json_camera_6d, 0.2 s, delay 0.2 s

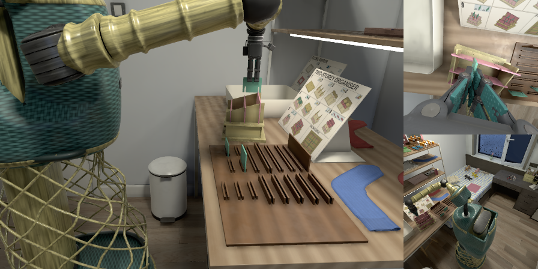R 222 -245 1244, 1 93 37, -12 37 -92, 3. Base. Camera 460, 1 -93 -37
{"arm": {"position": [0.222, -0.245, 1.244], "rotation": [0.993, 0.035, -0.112, -0.117, 0.373, -0.921], "gripper": 0.003}, "base": [0.000, 0.000, 0.000]}

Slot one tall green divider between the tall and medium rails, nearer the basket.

{"arm": {"position": [0.223, -0.227, 1.250], "rotation": [0.993, 0.036, -0.113, -0.118, 0.377, -0.919], "gripper": 0.000}, "base": [0.000, 0.000, 0.000]}
